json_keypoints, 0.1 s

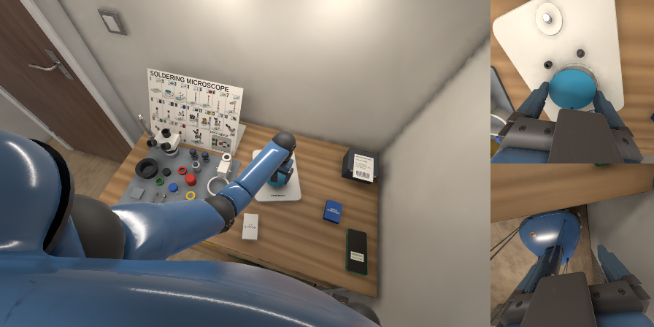R 136 -223 59, 5 0 -100, 0 -100 0, 94. L 544 30 46, -1 1 -100, -19 -98 -1, 88. Base. Camera 95 19 854, 49 16 -86, 30 -95 0
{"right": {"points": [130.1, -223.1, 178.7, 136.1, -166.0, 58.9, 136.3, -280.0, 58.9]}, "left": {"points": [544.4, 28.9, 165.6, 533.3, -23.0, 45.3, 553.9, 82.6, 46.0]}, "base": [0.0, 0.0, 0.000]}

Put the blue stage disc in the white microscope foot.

{"right": {"points": [129.9, -222.2, 178.7, 135.9, -165.1, 58.8, 136.1, -279.1, 58.8]}, "left": {"points": [544.9, 24.0, 159.3, 534.9, -24.7, 39.4, 554.2, 72.4, 39.2]}, "base": [0.1, 0.0, 0.000]}
